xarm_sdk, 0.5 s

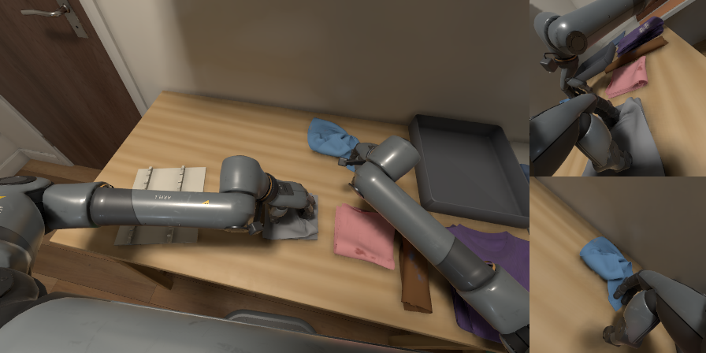R 564 -192 18, 1 0 -100, 100 -8 1, 50, tips 17 14 123, 27 80 124, 6 80 124, -16 80 121. L 396 -16 19, 1 -2 -100, -39 92 -3, 56, tips 15 -12 124, 27 -83 125, 6 -85 124, -16 -80 121. Base. Head 8 55. Camera 121 10 580, 57 8 -82, 14 -99 0
right.set_servo_cartesian([563.8, -191.7, 18.2, 179.3, 0.2, 85.4])
right.set_gripper_position(442)
right.move_thumb(16.7, 13.8, 123.5)
right.move_index(26.6, 80.1, 124.5)
right.move_middle(5.6, 80.3, 124.0)
right.move_ring(-15.6, 80.4, 121.3)
left.set_servo_cartesian([396.0, -16.2, 19.1, -178.6, 0.0, -156.8])
left.set_gripper_position(492)
left.move_thumb(15.2, -11.9, 123.7)
left.move_index(26.9, -83.1, 124.7)
left.move_middle(5.6, -84.7, 124.1)
left.move_ring(-15.5, -79.8, 120.9)
base.move(0.0, 0.0, 0.0)
head.move(7.9, 55.1)

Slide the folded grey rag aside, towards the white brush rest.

right.set_servo_cartesian([550.3, -190.1, 15.7, 179.8, 0.4, 85.4])
right.set_gripper_position(431)
right.move_thumb(16.8, 14.2, 123.6)
right.move_index(26.5, 77.1, 125.0)
right.move_middle(5.6, 80.3, 125.0)
right.move_ring(-16.1, 80.9, 121.3)
left.set_servo_cartesian([359.2, -14.3, 16.0, -178.4, -0.3, -156.7])
left.set_gripper_position(479)
left.move_thumb(17.0, -11.1, 123.9)
left.move_index(26.9, -81.7, 124.7)
left.move_middle(5.6, -82.3, 124.1)
left.move_ring(-15.5, -76.3, 120.9)
